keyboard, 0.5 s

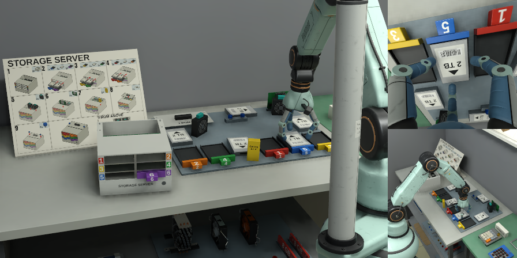R 339 719 1514, -1 100 0, -93 -1 38, 75, tips 0 -44 147, 41 23 147, -39 22 147. Base. Camera 763, 1 43 90, 100 -2 0

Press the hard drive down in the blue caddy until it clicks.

> d8 r1 s4 e19 x21 thumb 0 5 0 index -8 -4 -1 middle 6 -3 -1
